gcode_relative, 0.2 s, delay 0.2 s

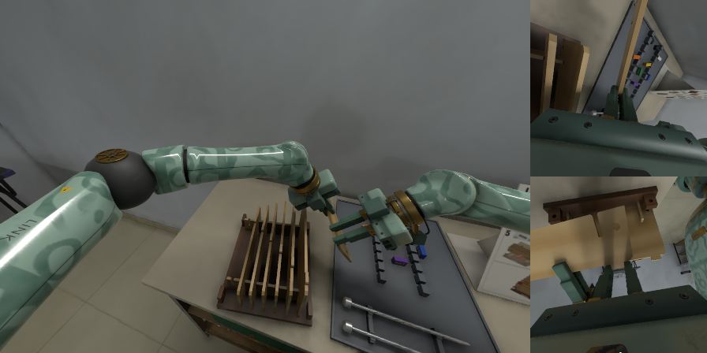R 411 -163 979, 1 78 -63, -100 2 0, 21. L 499 -170 956, 6 -59 -81, -2 -81 59, 5. Base. Head 0 39. Camera 170 0 1340, 78 0 -63, 0 -100 0

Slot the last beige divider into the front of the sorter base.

T1 G91 G1 X-0.4 Y-0.2 Z0.4 A0.0 B0.2 C0.0 S36.1
T2 G91 G1 X0.0 Y0.0 Z0.0 A0.0 B0.0 C0.0 S0.3
